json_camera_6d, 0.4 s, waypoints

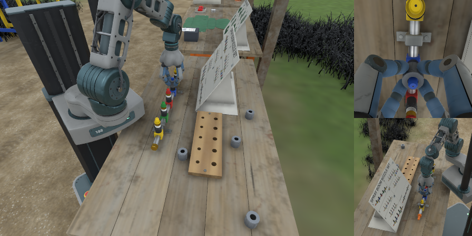R -21 -179 971, 1 77 64, 60 51 -62, 27, tips 0 -23 157, 23 0 157, 0 23 157, -24 0 157. Base. Camera 588, -2 -76 -65
{"arm": {"position": [-0.021, -0.179, 0.971], "rotation": [0.797, -0.398, 0.455, 0.604, 0.507, -0.615], "gripper": 0.027, "thumb": [0.000, -0.023, 0.157], "index": [0.023, 0.000, 0.157], "middle": [0.000, 0.023, 0.157], "ring": [-0.024, 0.000, 0.157]}, "base": [0.000, 0.000, 0.000]}

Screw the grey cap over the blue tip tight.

{"arm": {"position": [-0.021, -0.179, 0.969], "rotation": [0.812, -0.384, 0.440, 0.584, 0.519, -0.624], "gripper": 0.022, "thumb": [0.000, -0.024, 0.157], "index": [0.024, 0.000, 0.157], "middle": [0.000, 0.024, 0.157], "ring": [-0.025, 0.000, 0.157]}, "base": [0.000, 0.000, -0.001]}
